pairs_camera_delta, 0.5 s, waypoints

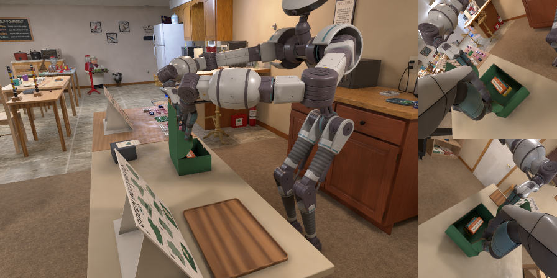R -172 -96 1410, -13 95 27, 49 30 -82, 0, tips 22 46 152, 32 61 152, 5 69 154. L -94 -17 1181, -15 94 31, 12 32 -94, 0, tips 20 -44 152, 28 -59 152, 6 -68 154. Base. Camera 586, -2 -94 -35

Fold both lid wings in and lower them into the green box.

R: position x=+12 y=+4 z=-7 rotation rx=-4.1 ry=+17.4 rz=+8.1 thumb thumb_x=+2 thumb_y=+26 thumb_z=-10 index index_x=-3 index_y=-14 index_z=-7 middle middle_x=+1 middle_y=-9 middle_z=-4 | L: position x=+4 y=-1 z=+14 rotation rx=+2.0 ry=-19.2 rz=-2.6 thumb thumb_x=+5 thumb_y=-25 thumb_z=-10 index index_x=+1 index_y=+14 index_z=-7 middle middle_x=+1 middle_y=+8 middle_z=-5 | base forward=+0 left=+0 turn_left=+0.0
